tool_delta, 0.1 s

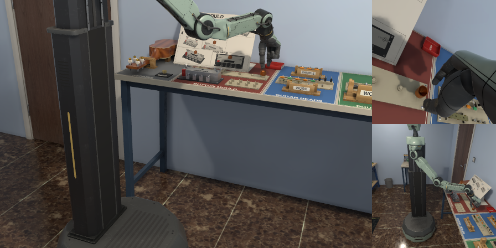R 396 481 1865, 0 100 -1, 61 1 80, 22, tips 20 27 148, 20 85 150, 8 52 90, -13 48 80. Base. Camera 555, 1 40 92, 100 -2 0

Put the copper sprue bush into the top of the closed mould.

R500501506499499500500t500500500i500499500m500500500r500500500 B500500500
